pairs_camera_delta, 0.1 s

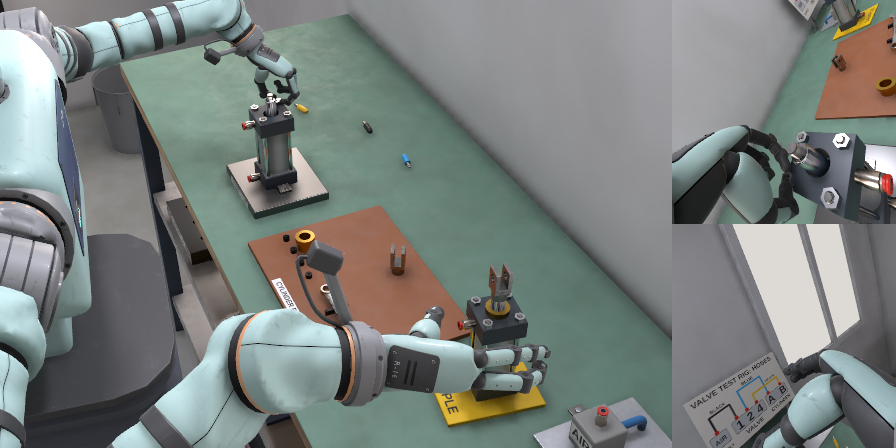R 127 95 798, 57 -16 80, 80 32 -50, 81, tips 13 -10 103, 18 89 104, 3 90 105. L -105 -223 1731, 3 78 62, -98 -9 16, 2, tips 10 -28 90, 19 -47 92, 6 -37 61. Base. Camera 1066, -3 -78 -62

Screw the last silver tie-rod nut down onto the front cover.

R: position x=+0 y=+0 z=+0 rotation rx=-0.1 ry=+0.0 rz=+0.0 | L: position x=+0 y=+0 z=+1 rotation rx=-0.1 ry=+0.0 rz=+0.0 grip=-2 thumb thumb_x=-1 thumb_y=-5 thumb_z=-2 index index_x=+1 index_y=+4 index_z=-2 middle middle_x=+0 middle_y=+0 middle_z=+0
